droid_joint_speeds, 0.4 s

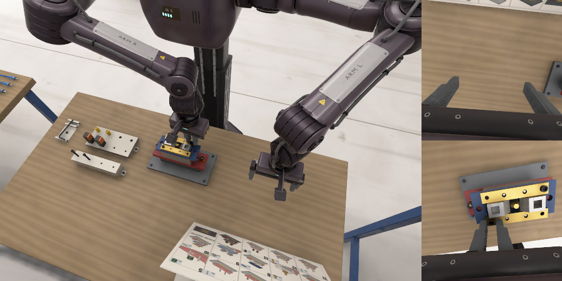R joints 100 -6 -115 97 -63 6 18, 351 84 149, 0 -1 -100, -7 -100 1, 15. L joints 111 69 -129 108 -70 1 -53, 423 362 172, 0 0 -100, 1 -100 0, 110. Torso joints 871. Base. Camera 709 287 857, -46 -18 -87, -31 95 -3

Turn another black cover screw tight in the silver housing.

[0.09, -0.03, -0.08, 0.03, 0.11, 0.06, -0.73, 1.00, 0.00, 0.00, 0.00, 0.00, 0.00, 0.00, 0.00, 0.00, 0.001, 0.000, 0.000, 0.000]
